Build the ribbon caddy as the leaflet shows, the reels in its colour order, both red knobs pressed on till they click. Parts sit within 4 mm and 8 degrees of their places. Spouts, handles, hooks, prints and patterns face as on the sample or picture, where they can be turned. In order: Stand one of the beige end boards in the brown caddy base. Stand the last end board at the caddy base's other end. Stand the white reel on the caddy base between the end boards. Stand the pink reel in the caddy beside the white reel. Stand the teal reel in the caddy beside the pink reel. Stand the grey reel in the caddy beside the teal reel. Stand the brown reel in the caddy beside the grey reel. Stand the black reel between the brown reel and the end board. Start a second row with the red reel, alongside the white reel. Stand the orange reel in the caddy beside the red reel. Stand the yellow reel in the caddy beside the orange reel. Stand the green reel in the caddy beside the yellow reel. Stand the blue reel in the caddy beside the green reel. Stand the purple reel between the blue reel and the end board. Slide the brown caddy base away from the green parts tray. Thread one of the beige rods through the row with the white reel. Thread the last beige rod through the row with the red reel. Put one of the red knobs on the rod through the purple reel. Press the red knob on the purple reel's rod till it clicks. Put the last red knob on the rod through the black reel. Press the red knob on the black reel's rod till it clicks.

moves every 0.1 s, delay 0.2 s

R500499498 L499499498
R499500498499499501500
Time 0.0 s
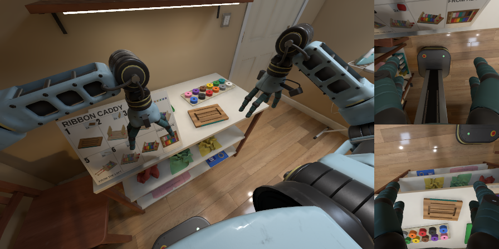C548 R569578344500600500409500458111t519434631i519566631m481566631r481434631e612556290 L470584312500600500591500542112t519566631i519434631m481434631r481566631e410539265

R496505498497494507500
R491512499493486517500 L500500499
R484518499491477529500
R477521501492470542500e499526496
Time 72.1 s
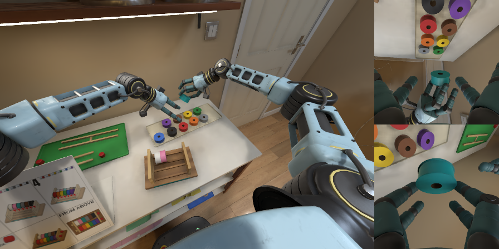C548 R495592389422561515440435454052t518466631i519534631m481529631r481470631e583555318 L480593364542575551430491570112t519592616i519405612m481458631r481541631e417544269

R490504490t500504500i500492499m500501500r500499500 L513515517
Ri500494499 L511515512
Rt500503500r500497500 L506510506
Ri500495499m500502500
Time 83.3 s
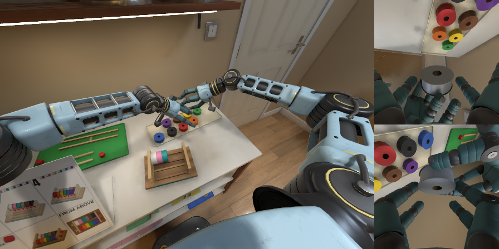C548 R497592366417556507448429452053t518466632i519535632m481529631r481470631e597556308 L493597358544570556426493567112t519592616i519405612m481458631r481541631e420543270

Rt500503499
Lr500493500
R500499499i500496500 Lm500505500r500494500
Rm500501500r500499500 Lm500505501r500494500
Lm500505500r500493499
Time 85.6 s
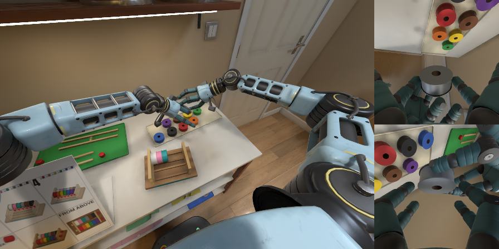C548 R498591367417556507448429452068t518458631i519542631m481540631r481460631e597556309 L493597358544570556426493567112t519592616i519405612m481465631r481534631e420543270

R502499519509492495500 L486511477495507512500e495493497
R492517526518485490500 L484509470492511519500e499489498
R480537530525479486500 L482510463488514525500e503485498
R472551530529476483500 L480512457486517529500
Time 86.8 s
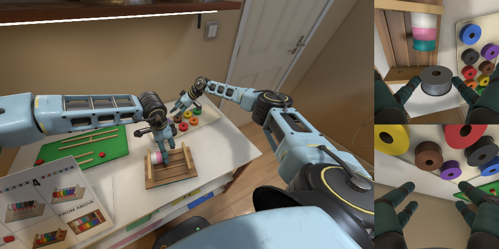C548 R483621388437577509477493403067t518458631i519542631m481541631r481459631e564565324 L477610324502598518470484594112t519592616i519405612m481465631r481534631e420532267

R499501499
L500499498500500501500
hold
hold
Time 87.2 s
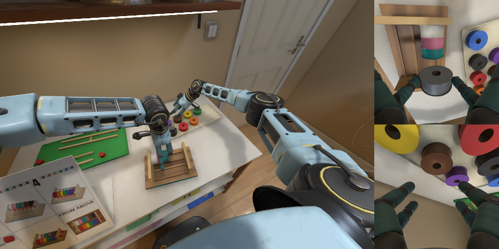C548 R481625390439578511481500402067t518458631i519542631m481541631r481459631e561566324 L476612320497599513475486596112t519592616i519405612m481465631r481534631e421532267

R499507499500500499500 L499509500
R499515499 L499519500500501500500
R499521498 L499531500
R500521498 L499536500
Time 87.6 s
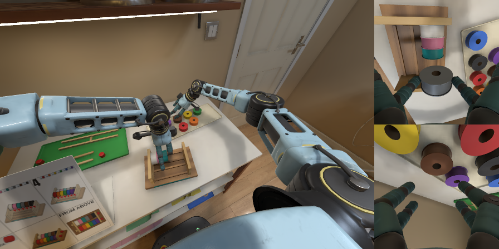C548 R481625390439579512481500402067t518458631i519542631m481541631r481459631e560566324 L476612320496599514475486596112t519592616i519405612m481465631r481534631e421532268

R500520498 L500536499
R500517498 L500532498
R500511498 L498523498
L496515497
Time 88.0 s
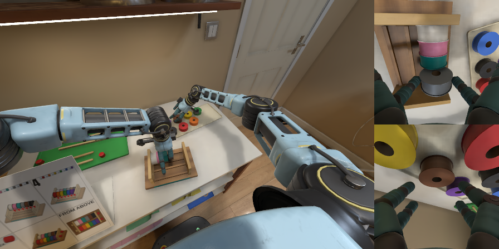C548 R481633390440579511481500402067t518458631i519542631m481541631r481459631e558570323 L476624320496599513476487596112t519592616i519405612m481465631r481534631e423538270

L496507498
L496504497
hold
hold
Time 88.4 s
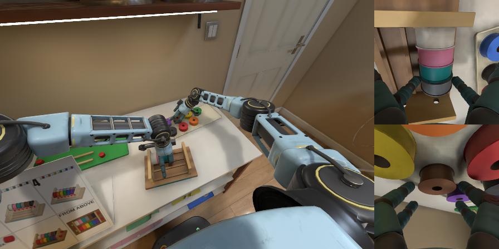C548 R481636390440579511481500402067t518458631i519542631m481541631r481459631e557571323 L475631320496599513476486596112t519592616i519405612m481465631r481534631e423541271

hold
hold
Lm500493500r500507500
hold
Lm500493500r500507500
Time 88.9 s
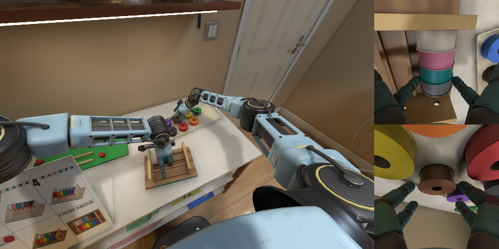C548 R481636390440579511481500402067t518458631i519542631m481541631r481459631e557571323 L475631320496599513476486596112t519592616i519405612m481465631r481534631e423541270

Lm500495500r500506500
L500499499m500499500r500503500
Lr500501500
hold
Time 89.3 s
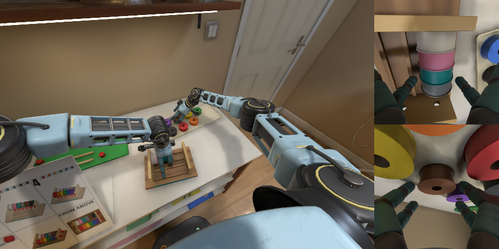C548 R481636390440579511481500402067t518458631i519542631m481541631r481459631e557571323 L475631320496599513476486596112t519592616i519405612m481458631r481542631e423541270

Lr500499500
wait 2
Rt500504500i500496500m500495500r500505500 L500489499
L499478499
Rt500504500i500496500m500495500r500505500 L498467500501498499500
Rt500505500i500495500m500495500r500505500 L497461502503496497500
Rt500505500i500495500m500496500r500504500 L494461505505492493500
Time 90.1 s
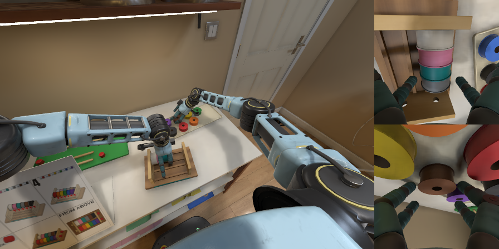C548 R481636390440579511481500402062t518461631i519539631m481538631r481462631e557571323 L475628320496599513476486596112t519592616i519405612m481458631r481542631e422540270

R500497498t500501500i500499500m500499500r500501500 L492463508507488489500e479483485
R499489498t500503499i500494499m500494499r500506499 L490467511508485487500
R499479498500501500500t500508498i500487498m500488498r500512498 L490468512509485486500
R500468495498503502500t500512498i500482497m500483497r500517497 L491470512509485486500
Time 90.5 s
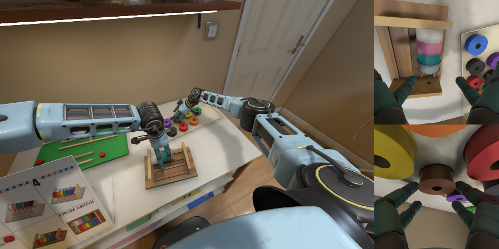C548 R481636390440579511481500402055t518465631i519536631m481534631r481466631e557571323 L473616321500598517469484594112t519592616i519405612m481458631r481542631e417533266

R502460489494506504500t500510498e521479501 L491471512509485485500
R503453478487512509500t500510499i500485498m500493499r500507499 L492473514509486485500
R504449468481519513500t500507500i500488499m500501501r500499501 L494473515509487485500
R505446460475524516500t500506500i500491499m500506502r500494502 L496475517509489484500
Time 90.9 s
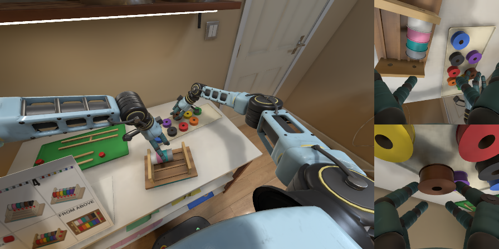C548 R481626389439578512478497403052t518466631i519535631m481521629r481479629e562566324 L470604327514594531447481583112t519592616i519405612m481458631r481542631e409529260

R505444456472525518500t500505500i500492499m500507502r500493502 L498477517510490483500
R505445455470524518500t500504499i500494499m500507501r500493501 L500480519510492483500
R504448457470522517500t500504500m500505501r500495501 L502484521509494483500
R502456461472519515500t500503499i500495499m500504500r500496500 L506490524509498483500
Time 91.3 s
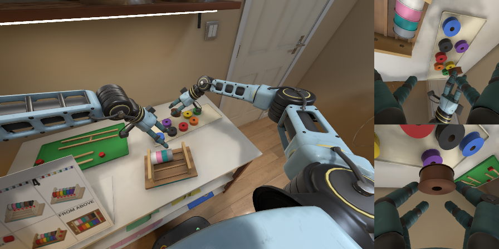C548 R483608377429570510457468416053t518466631i519535631m481523630r481477630e578559320 L469595333526586544432484572112t519592616i519405612m481458631r481542631e403529255

R499466466476515513500t500503500 L511497526508500485500
R495483474484509508500i500496500m500503500r500497500 L513506525506501489500
R493496482491505505500t500503500 L515514522504500493500
R494502489 L513517517502500497500
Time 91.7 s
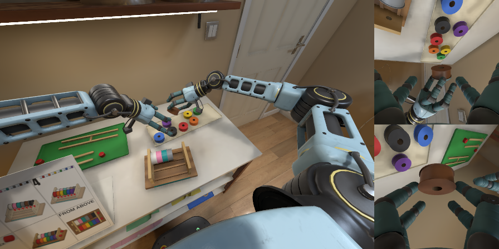C548 R484592364419559508448436444054t518466631i519536631m481528631r481472631e590555315 L471591342540575553427491567112t519592616i519405612m481458631r481542631e401535256

Rt500502500 L511516512
L507510506
hold
hold
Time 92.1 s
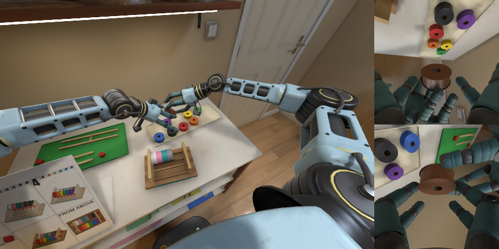C548 R482591359417556507448429452054t518466631i519536631m481530631r481470631e592555313 L476596349544571555426493567112t519592616i519405612m481458631r481542631e405540260

Rt500504499i500494499m500499500r500501500
hold
hold
Rt500503500
Ri500495500 Lm500507500r500493500
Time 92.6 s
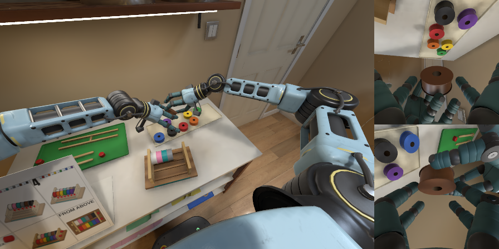C548 R482591359417556507448429452053t518466631i519536631m481529631r481471631e592555313 L477597350544571556426493567112t519592616i519405612m481458631r481542631e406541261

Ri500496500m500501500r500499500
Lm500507500r500493500
Rt500503500 Lm500507500r500494500
Lm500507499r500494500
Lm500507500r500494500
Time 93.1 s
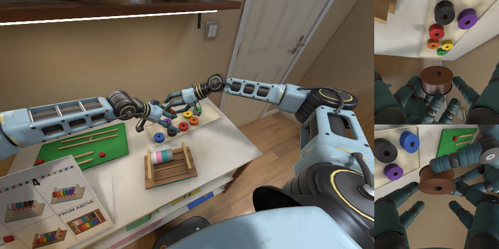C548 R482591359417556507448429452054t518466631i519536631m481529631r481471631e592555313 L477597350544571556426493567112t519592616i519405612m481464631r481536631e406541261

Ri500495500 Lm500507499
Rm500499500r500501500
hold
Lr500494499
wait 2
Rt500502500i500498500
Rt500499500i500501500
Rt500498500i500502500m500502500r500498500
Rt500496500i500504500m500505500r500495500
Rt500492500i500508500m500512500r500488500
Rt500495500i500506500
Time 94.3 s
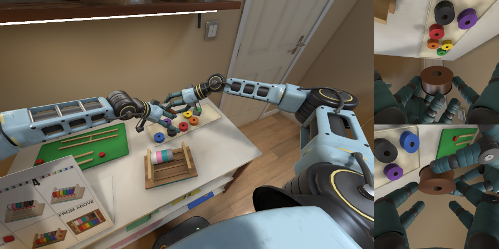C548 R482591359417556507448429452057t518464631i519537631m481529631r481471631e592555313 L477597350544571556426493567112t519592616i519405612m481466631r481535631e406541261

Ri500502500
Rm500504500r500496500
R502496501 L498502496500501501500
R507489506 L495508491499501502500
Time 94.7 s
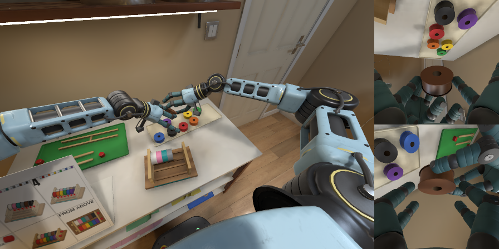C548 R482591359417556507448429452068t518459631i519543632m481540631r481460631e592555313 L477597350544571556426493567112t519592616i519405612m481466631r481535631e406541261

R509489512505496497500 L495512484498503506500
R507496518512490493500 L499513477495506512500e505489501
R501511519519482489500 L504512472493509518500e512485505
R495527516525476487500 L508513469490512523500e519483508
